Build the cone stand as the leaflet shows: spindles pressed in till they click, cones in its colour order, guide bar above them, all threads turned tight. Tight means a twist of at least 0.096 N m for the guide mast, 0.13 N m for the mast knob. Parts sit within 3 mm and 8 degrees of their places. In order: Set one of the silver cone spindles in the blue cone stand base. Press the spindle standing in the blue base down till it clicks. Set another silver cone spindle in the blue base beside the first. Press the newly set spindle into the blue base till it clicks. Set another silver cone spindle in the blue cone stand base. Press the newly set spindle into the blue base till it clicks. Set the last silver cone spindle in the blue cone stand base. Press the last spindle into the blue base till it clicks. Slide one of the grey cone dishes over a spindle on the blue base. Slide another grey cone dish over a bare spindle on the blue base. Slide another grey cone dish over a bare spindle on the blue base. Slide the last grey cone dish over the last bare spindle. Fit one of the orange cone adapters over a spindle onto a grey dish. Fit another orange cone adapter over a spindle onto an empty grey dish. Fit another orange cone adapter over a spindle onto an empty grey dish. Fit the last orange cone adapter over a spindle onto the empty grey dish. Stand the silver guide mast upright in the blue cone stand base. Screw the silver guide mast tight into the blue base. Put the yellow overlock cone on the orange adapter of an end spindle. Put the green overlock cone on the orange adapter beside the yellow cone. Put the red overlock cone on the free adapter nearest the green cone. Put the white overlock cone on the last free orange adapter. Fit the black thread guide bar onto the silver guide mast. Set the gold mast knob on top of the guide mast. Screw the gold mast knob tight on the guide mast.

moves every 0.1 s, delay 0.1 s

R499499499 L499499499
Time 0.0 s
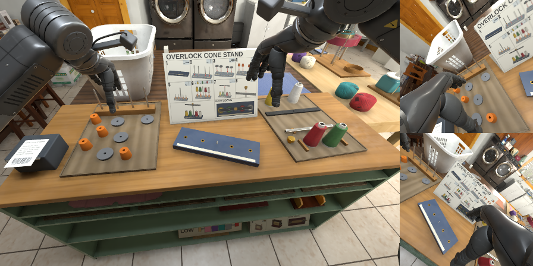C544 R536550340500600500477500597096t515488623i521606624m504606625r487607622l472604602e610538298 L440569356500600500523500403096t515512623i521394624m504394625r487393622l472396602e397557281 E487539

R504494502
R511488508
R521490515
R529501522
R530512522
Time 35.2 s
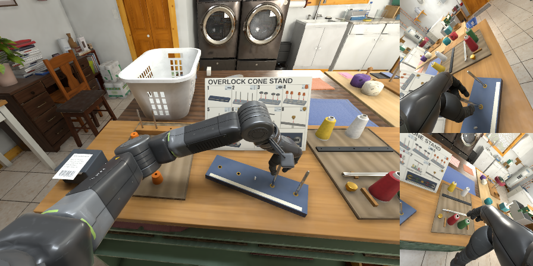C539 R616556292500600500543500590096t515488623i521606624m504606625r487607622l472604602e631545205 L554604332502600502403503475010t515471625i515435626m506456578r490460566l479461559e456582328 E525535

L488464509501497498500m500500501
L474468517501493500500m500500497
L463476526500490500500
L457486530499488500500m500501498
L455492532499486500500m500501498
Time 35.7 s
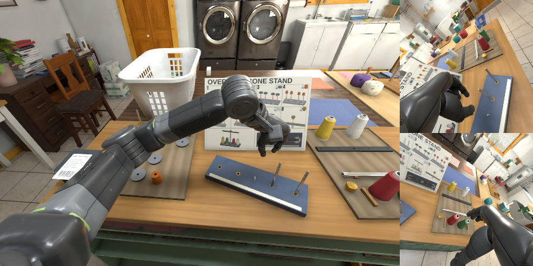C539 R616556292500600500543500590096t515488623i521606624m504606625r487607622l472604602e631545205 L541590342504600503408505462010t515471625i515436626m506456576r490460566l479461559e446576330 E525535

L454494532500485500500
L455495533500485500500e465494496
L455496533499484501500e466493495
L455496532499483500500
L454497532499482500500
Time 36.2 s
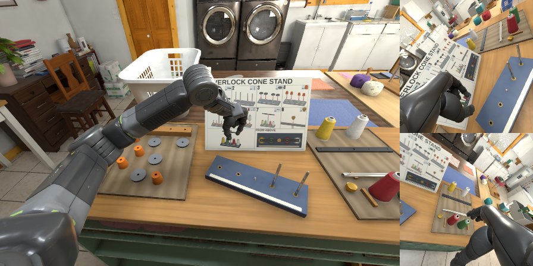C539 R616556292500600500543500590096t515488623i521606624m504606625r487607622l472604602e631545204 L520588357503600503420504440010t515471625i515436626m506456575r490460566l479461559e431574329 E525535

L454498533500481500500
L454498533500481500500
L454499533499481500500
L455499533499481500500
L455500533500481500500
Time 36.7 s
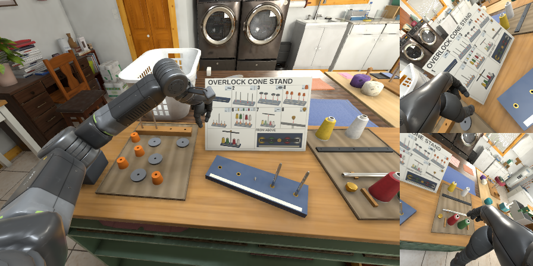C539 R616556292500600500543500590096t515488623i521606624m504606625r487607622l472604602e631545204 L495588376502600502448503415010t515471625i515436626m506456575r490460566l479461559e415572324 E525535

L455500532500482500500
L455500532500482500500e486493495
L455501533499482501500
L455501532500483500500
L455501532500484500500
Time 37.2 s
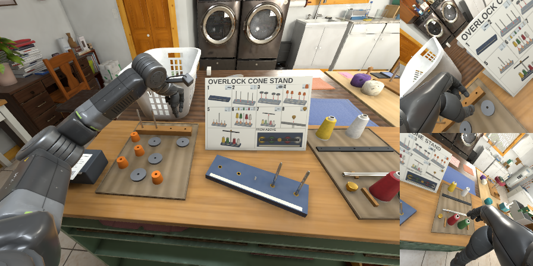C539 R616556292500600500543500590096t515488623i521606624m504606625r487607622l472604602e631545204 L471588394502600501478502403010t515471625i515436626m506456575r490460566l479461559e409570321 E525535

L455502532500485500500
L456503532500485500500
L458504531500487500500
L460506529500489500500
L468508523501491500500
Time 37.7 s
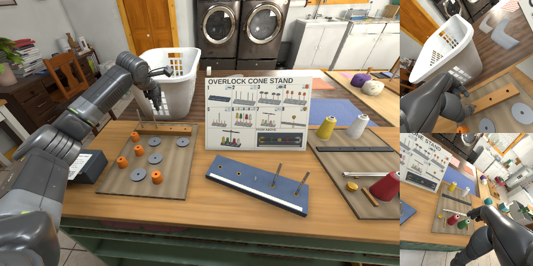C539 R616556292500600500543500590096t515488623i521606624m504606625r487607622l472604602e631545204 L448591410502600501502500400010t515471625i515436626m506456575r490460566l479461559e409568322 E525535

L477509516501494501500
L488505508500497501500
hold
hold
L501499499501500500500
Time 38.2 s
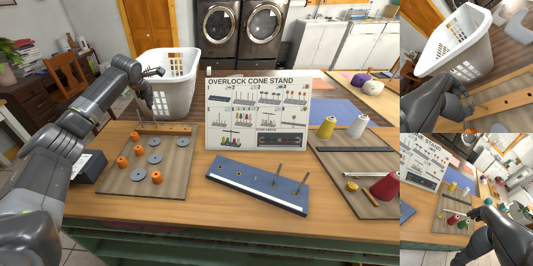C539 R616556292500600500543500590096t515488623i521606624m504606625r487607622l472604602e631545204 L442593415502600501508500400010t515471625i515436626m506456575r490460566l479461559e411569322 E525535

hold
L500499499
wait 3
L501498498
hold
hold
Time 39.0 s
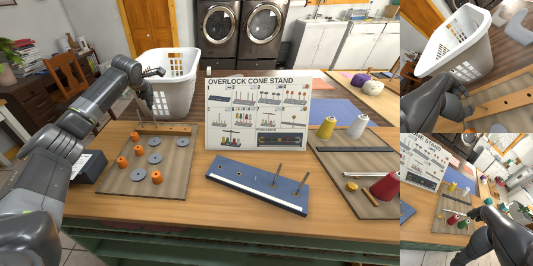C539 R616556292500600500543500590096t515488623i521606624m504606625r487607622l472604602e631545204 L443593415502600501508501400010t515471625i515436626m506456575r490460566l479461559e410569322 E525535

hold
L499507499500500501500
L499514499499500502500e499501499
L499517498
L499513499
L500512499
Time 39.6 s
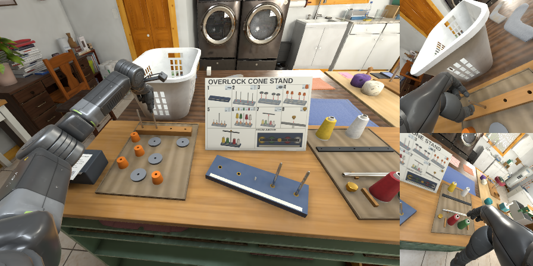C539 R616556292500600500543500590096t515488623i521606624m504606625r487607622l472604602e631545204 L442598415500600500508500400010t515471625i515436626m506456575r490460566l479461559e410569322 E525535

L500508499
L501504499
L500500499
hold
hold
Lt500496500i500504500
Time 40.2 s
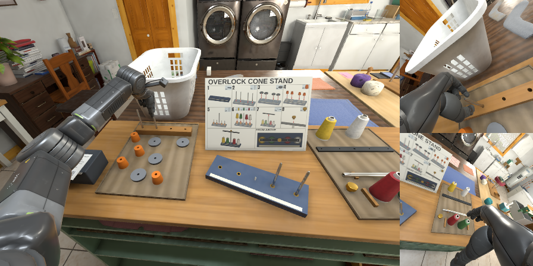C539 R616556292500600500543500590096t515488623i521606624m504606625r487607622l472604602e631545204 L442603415500600500508500400010t515471625i515436626m506456575r490460566l479461559e409571321 E525535

Lt500494500i500506500
Lt500494500i501506500
Lt500494500i501506500
Lt500495500i501506500
Lt500494500i501506500
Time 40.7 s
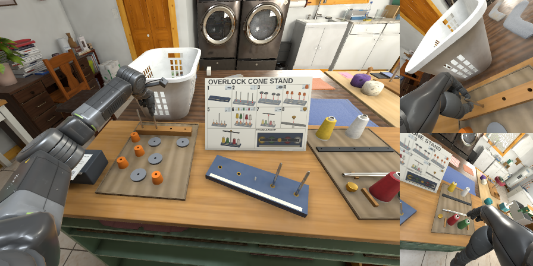C539 R616556292500600500543500590096t515488623i521606624m504606625r487607622l472604602e631545204 L442603415500600500508500400000t515464625i516443626m506457575r490460566l479461559e409571321 E525535

Lt500496498i500505498m500500499
Lt501492496i501509496m500500497r500499498l500500498
L500497499t501490496i501509496r500500497l501500497
L500487499i501505497m500500497r500500497
L501476498m501500497r500500497l501499497
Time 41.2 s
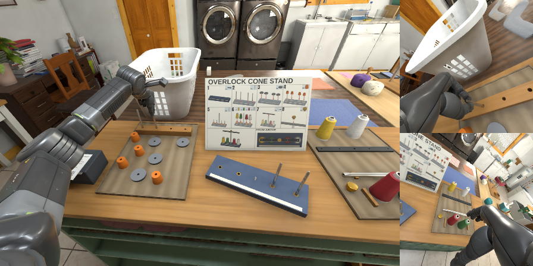C539 R616556292500600500543500590096t515488623i521606624m504606625r487607622l472604602e631545204 L442601415500600500508500400000t514465625i516447626m506457571r490460563l479461557e410571321 E525535

L507471494500502500500m501500497r500500497
L514472488500505500500
L527478478500509500500t502491497i502509497m500500497r500500497l500500498
L537485470501512500500
L543491465501515500500m500500497r500499497l500500498
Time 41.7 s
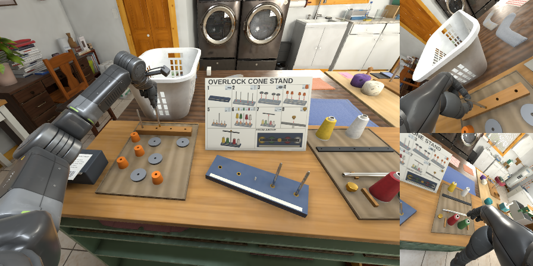C539 R616556292500600500543500590096t515488623i521606624m504606625r487607622l472604602e631545204 L453589407500600501496501400000t515462624i517444626m507456567r491460559l479460553e409568321 E525535

L543494464500516500500
L544496465500518500500m500500497l500499498e499501499
L544498465500519499500m500499498r499499499
L543499465501520499500
L542500466501520499500
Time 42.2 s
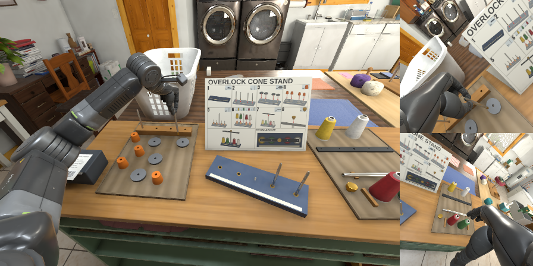C539 R616556292500600500543500590096t515488623i521606624m504606625r487607622l472604602e631545204 L475588389501600503465503406000t515462624i517444626m507456564r490458557l479459551e408570321 E525535

L540499468500519499500t502492498m500499499r500498499l500499500
L540500468500519499500
L541501467500519499500
L541502467501519499500
L542503466501519499500e516504507
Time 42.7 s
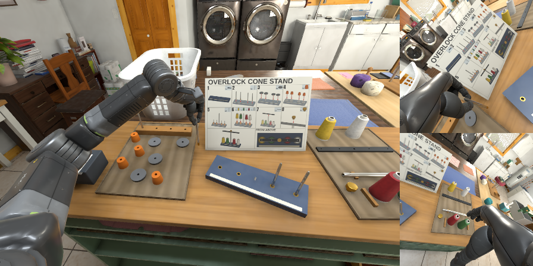C539 R616556292500600500543500590096t515488623i521606624m504606625r487607622l472604602e631545204 L497589373503600503435504424000t515463624i517445626m507455563r490457556l478458551e414574323 E525535

L542503465500519499500
L543503465500519499500
L543505466500517499500
L541507467500515499500
L538508469500513499500
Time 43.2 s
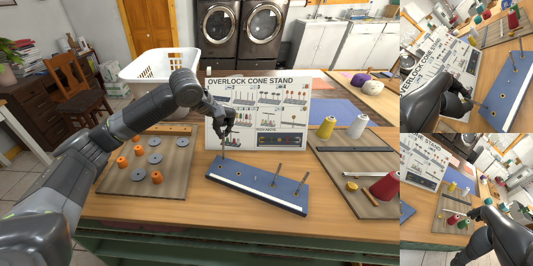C539 R616556292500600500543500590096t515488623i521606624m504606625r487607622l472604602e631545204 L517591357504600503416505446000t515463624i517445626m507455563r490457556l478458551e423576326 E525535

L530510475501511499500
L521511481500507499500
L511507490500504499500
hold
L499499500500500500500
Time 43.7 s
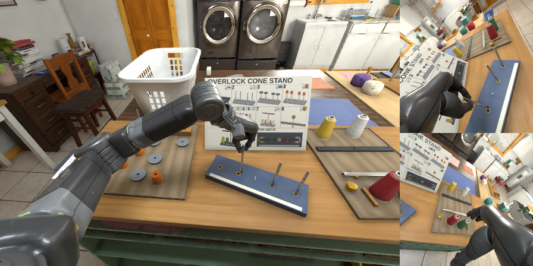C539 R616556292500600500543500590096t515488623i521606624m504606625r487607622l472604602e631545204 L529596347506600503409506459000t515463624i517445626m507455563r490457556l478458551e433580328 E525535

hold
L498499499
L496500499
L494501499500500501500
L495501499
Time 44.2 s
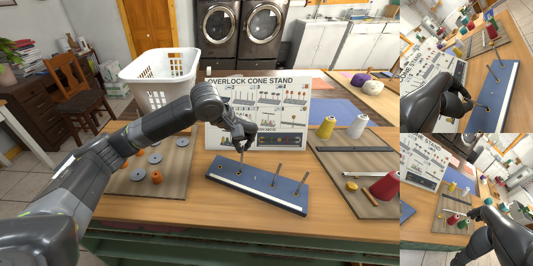C539 R616556292500600500543500590096t515488623i521606624m504606625r487607622l472604602e631545204 L528597347505600502409506458000t515463624i517445626m507455563r490457556l478458551e432580327 E525535

hold
hold
hold
hold
hold
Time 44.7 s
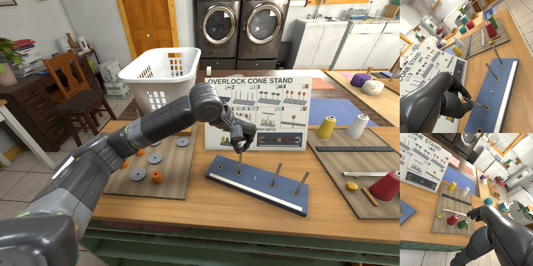C539 R616556292500600500543500590096t515488623i521606624m504606625r487607622l472604602e631545204 L528597347505600502409505458000t515463624i517445626m507455563r490457556l478458551e432580327 E525535

L498499500
hold
L498499500
hold
hold
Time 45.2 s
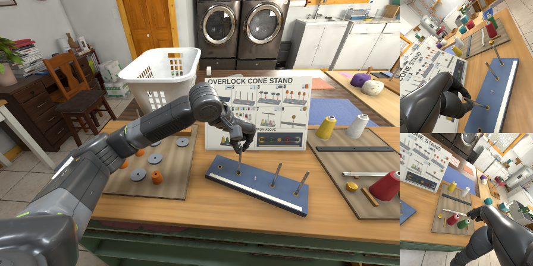C539 R616556292500600500543500590096t515488623i521606624m504606625r487607622l472604602e631545204 L528597347505600502409505458000t515463624i517445626m507455563r490457556l478458551e431580327 E525535

L499499500
L499500500
L500502501
L500503501
L499504500
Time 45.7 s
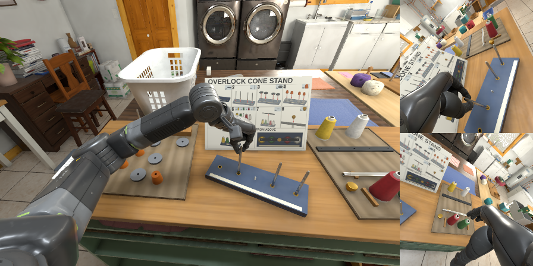C539 R616556292500600500543500590096t515488623i521606624m504606625r487607622l472604602e631545204 L528598348504600502409505458000t515463624i517445626m507455563r490457556l478458551e431581327 E525535

L499504499
L499504499
L499503499
L499503499
L499504499
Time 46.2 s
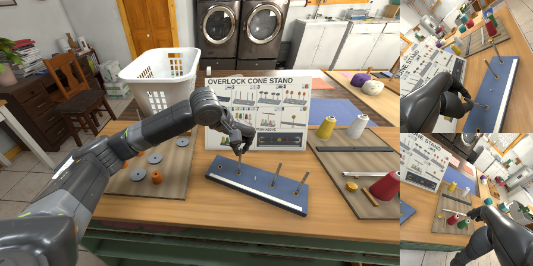C539 R616556292500600500543500590096t515488623i521606624m504606625r487607622l472604602e631545204 L528601347505600502409505458000t515463624i517445626m507455563r490457556l478458551e431582327 E525535

L499504500t503492497
hold
hold
hold
Lt501494499i500507498
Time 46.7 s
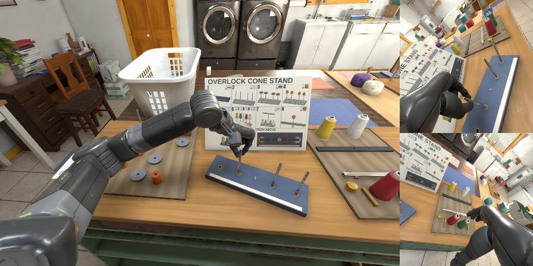C539 R616556292500600500543500590096t515488623i521606624m504606625r487607622l472604602e631545204 L528602348505600502409505458000t517463624i517445626m507455563r490457556l478458551e431582326 E525535

Lt500498499i500502499
Lt500501500i500499500
Li501499500
Lt500502500i500498500
L499499499t500502500i500498500
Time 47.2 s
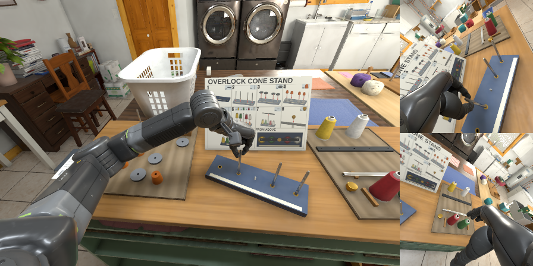C539 R616556292500600500543500590096t515488623i521606624m504606625r487607622l472604602e631545204 L528602348505600502409505458001t517465624i517443626m507455563r490457556l478458551e431582326 E525535

Lt500505500i499494500m500500502r500501501l500501501
Lt499505500i499493500m500499504r500500503l500500503
Lm500501505r500501504l500501504
Lt499502500i499498500m499502507r500503505l501502506
Lr500502505
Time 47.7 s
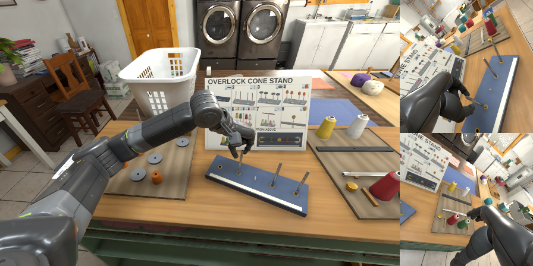C539 R616556292500600500543500590096t515488623i521606624m504606625r487607622l472604602e631545205 L528602348505600502409505458010t516470624i516435626m507456569r490459561l478460556e431582326 E525535

Lm500500502r500501505l500500502
Lm500500502r500500502l500500502
L499500498500500501500m500500502r500500502
L499500496499500502500m500500502
L500500494m500500502l501501501
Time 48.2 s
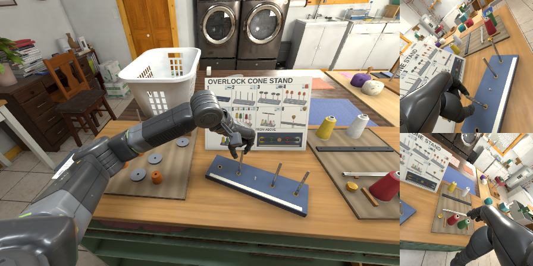C539 R616556292500600500543500590096t515488623i521606624m504606625r487607622l472604602e631545204 L528602347503600502409503458010t515471624i515435626m506456573r490460565l478460559e431582327 E525535

L500500494499500501500
L500501494499500502500
L500501495
L500502496499500501500
L499503497
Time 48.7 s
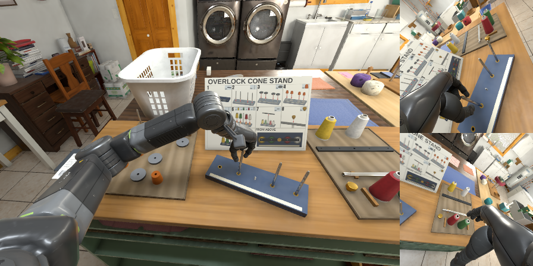C539 R616556292500600500543500590096t515488623i521606624m504606625r487607622l472604602e631545205 L528603344500600500409501458010t515471624i515435626m506457574r490460566l479461560e432582327 E525535

L499504498
L499505499
L499505499
L498507499
L498508500500500501500
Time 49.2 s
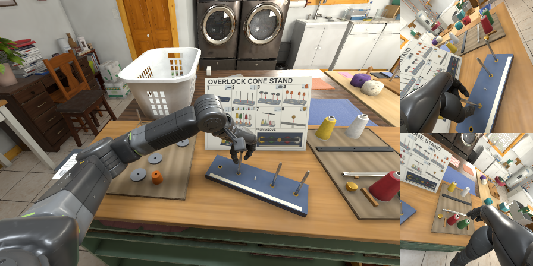C539 R616556292500600500543500590096t515488623i521606624m504606625r487607622l472604602e631545205 L528605344501600500409501458010t515471624i515436626m506457572r490460566l479461560e432583327 E525535

L498510500
L498512499
L498513499
hold
Lm499499506
